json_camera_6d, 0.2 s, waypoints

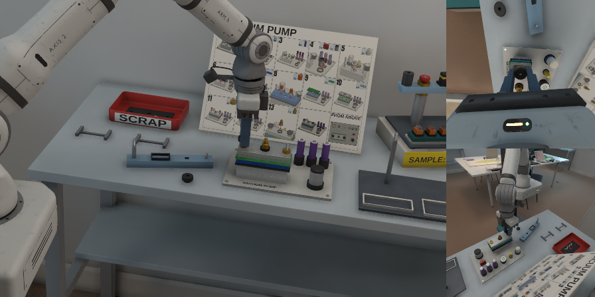R 49 -25 1697, -6 88 46, 0 -46 89, 26. Base. Camera 863, 7 -88 -46
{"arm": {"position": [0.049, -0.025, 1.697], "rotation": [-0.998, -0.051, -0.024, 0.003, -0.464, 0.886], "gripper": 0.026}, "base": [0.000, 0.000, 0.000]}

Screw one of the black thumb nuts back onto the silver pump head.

{"arm": {"position": [0.046, -0.024, 1.697], "rotation": [-0.858, -0.288, 0.425, 0.509, -0.374, 0.775], "gripper": 0.016}, "base": [0.000, 0.000, 0.000]}
